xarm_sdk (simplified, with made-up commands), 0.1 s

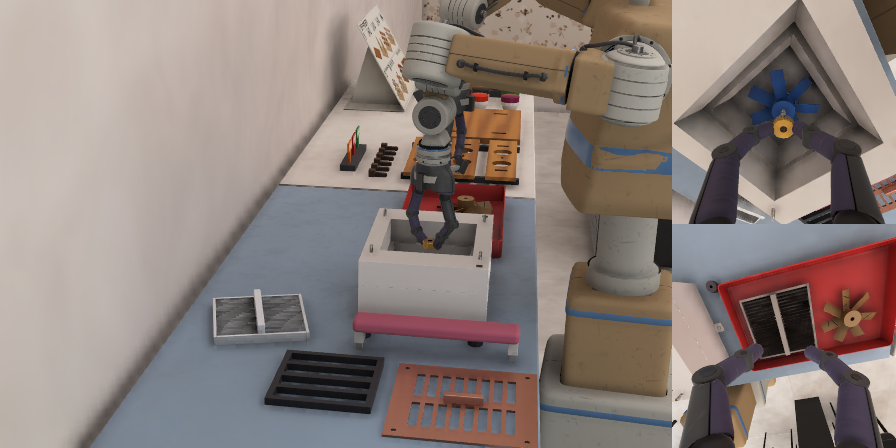R 359 -290 955, 0 0 -100, -17 -99 0, 48, tips 0 -33 146, 0 32 146. L 345 31 893, 0 0 -100, -86 51 0, 17, tips 0 16 145, 0 -17 145. Base. Camera 47 1787 1576, 25 -91 -35, -97 -26 0
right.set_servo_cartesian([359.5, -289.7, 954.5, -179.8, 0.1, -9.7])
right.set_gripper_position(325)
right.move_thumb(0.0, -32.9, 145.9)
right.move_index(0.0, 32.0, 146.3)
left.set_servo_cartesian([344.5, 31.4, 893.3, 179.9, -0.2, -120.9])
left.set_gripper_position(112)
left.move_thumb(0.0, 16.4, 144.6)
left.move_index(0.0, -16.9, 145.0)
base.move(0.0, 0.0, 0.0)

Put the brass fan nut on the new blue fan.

right.set_servo_cartesian([359.3, -289.5, 954.6, -179.8, 0.1, -9.7])
right.set_gripper_position(328)
right.move_thumb(0.0, -33.8, 146.0)
right.move_index(0.0, 32.8, 146.3)
left.set_servo_cartesian([345.0, 31.5, 871.7, 180.0, 0.0, -120.2])
left.set_gripper_position(13)
left.move_thumb(0.0, -16.0, 125.2)
left.move_index(0.0, 30.2, 110.0)
base.move(0.0, -0.1, 0.0)
